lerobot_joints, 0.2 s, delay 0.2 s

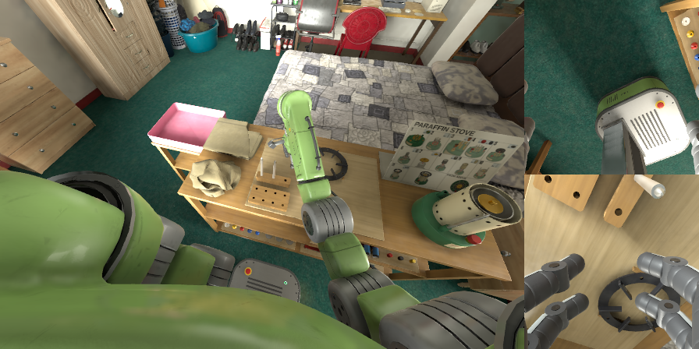R joints -28 14 61 43 96 164 99, 538 6 227, 7 -14 -99, 86 50 -1, 40, tips 19 -28 147, 18 28 147, -18 28 146, -18 -28 147. L joints 90 -22 43 89 54 -140 115, 84 528 49, 0 0 -100, 87 -50 0, 126, tips 18 74 147, 18 -74 147, -18 -74 147, -18 74 147. Torso joints 750. Base. Camera 99 20 782, 51 14 -85, 26 -97 0
{"right_j1.pos": -28.5, "right_j2.pos": 14.4, "right_j3.pos": 60.5, "right_j4.pos": 43.3, "right_j5.pos": 95.8, "right_j6.pos": 163.5, "right_j7.pos": 99.3, "right_grip.pos": 32, "right_thumb_x.pos": 18.5, "right_thumb_y.pos": -28.2, "right_thumb_z.pos": 146.8, "right_index_x.pos": 18.4, "right_index_y.pos": 28.1, "right_index_z.pos": 146.7, "right_middle_x.pos": -18.4, "right_middle_y.pos": 27.7, "right_middle_z.pos": 146.3, "right_ring_x.pos": -18.4, "right_ring_y.pos": -28.0, "right_ring_z.pos": 146.9, "left_j1.pos": 89.6, "left_j2.pos": -22.4, "left_j3.pos": 42.9, "left_j4.pos": 88.6, "left_j5.pos": 54.1, "left_j6.pos": -139.9, "left_j7.pos": 114.6, "left_grip.pos": 100, "left_thumb_x.pos": 18.4, "left_thumb_y.pos": 74.0, "left_thumb_z.pos": 146.6, "left_index_x.pos": 18.4, "left_index_y.pos": -74.1, "left_index_z.pos": 146.5, "left_middle_x.pos": -18.4, "left_middle_y.pos": -74.1, "left_middle_z.pos": 146.5, "left_ring_x.pos": -18.4, "left_ring_y.pos": 74.1, "left_ring_z.pos": 146.5, "t1.pos": 749.7, "forward.pos": 0.0, "left.pos": 0.0, "turn_left.pos": 0.0}

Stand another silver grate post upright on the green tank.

{"right_j1.pos": -29.0, "right_j2.pos": 25.8, "right_j3.pos": 50.9, "right_j4.pos": 37.5, "right_j5.pos": 117.7, "right_j6.pos": 150.8, "right_j7.pos": 116.9, "right_grip.pos": 32, "right_thumb_x.pos": 18.5, "right_thumb_y.pos": -28.5, "right_thumb_z.pos": 146.7, "right_index_x.pos": 18.4, "right_index_y.pos": 27.6, "right_index_z.pos": 146.6, "right_middle_x.pos": -18.4, "right_middle_y.pos": 27.7, "right_middle_z.pos": 146.2, "right_ring_x.pos": -18.4, "right_ring_y.pos": -28.1, "right_ring_z.pos": 146.9, "left_j1.pos": 89.8, "left_j2.pos": -22.6, "left_j3.pos": 43.1, "left_j4.pos": 88.7, "left_j5.pos": 54.3, "left_j6.pos": -140.1, "left_j7.pos": 114.5, "left_grip.pos": 100, "left_thumb_x.pos": 18.4, "left_thumb_y.pos": 74.0, "left_thumb_z.pos": 146.6, "left_index_x.pos": 18.4, "left_index_y.pos": -74.1, "left_index_z.pos": 146.5, "left_middle_x.pos": -18.4, "left_middle_y.pos": -74.1, "left_middle_z.pos": 146.5, "left_ring_x.pos": -18.4, "left_ring_y.pos": 74.1, "left_ring_z.pos": 146.5, "t1.pos": 749.2, "forward.pos": 0.0, "left.pos": 0.1, "turn_left.pos": 0.0}
